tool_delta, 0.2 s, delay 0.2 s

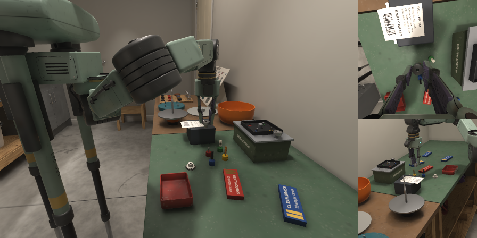R 100 240 654, 1 100 0, 100 -1 -3, 25. Base. Camera 382, -1 35 94, 100 2 0

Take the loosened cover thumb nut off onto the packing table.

R479451567501499573491
